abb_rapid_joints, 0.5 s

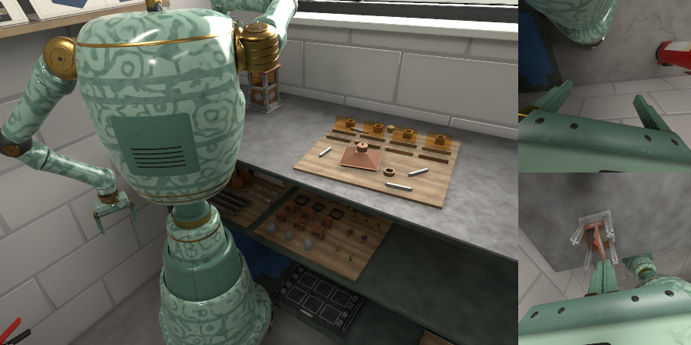R joints 106 20 -98 76 147 -108 -54, 505 -82 1136, -15 11 -98, -60 -80 0, 1. L joints -10 52 -55 96 33 -55 103, 131 324 646, 1 1 -100, -56 83 0, 110. Torso joints 402. Base. Camera -871 -263 1497, 84 4 -54, 1 -100 -6
T_ROB_R: MoveAbsJ [106.0,20.4,-97.9,75.5,146.6,-107.8,-54.2], vmax, fine, tool0;
T_ROB_R: g_MoveTo 0.7;
T_ROB_L: MoveAbsJ [-9.8,51.6,-54.6,96.5,33.2,-54.6,103.4], vmax, fine, tool0;
T_ROB_L: g_MoveTo 110.0;
Set_torso [402.2];
Set_base [0.0,0.0,0.0];

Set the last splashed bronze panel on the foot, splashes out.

T_ROB_R: MoveAbsJ [106.7,24.2,-98.0,88.0,144.4,-103.7,-48.1], vmax, fine, tool0;
T_ROB_R: g_MoveTo 0.0;
T_ROB_L: MoveAbsJ [-9.8,51.6,-54.6,96.5,33.3,-54.6,103.4], vmax, fine, tool0;
Set_base [0.1,0.1,0.0];
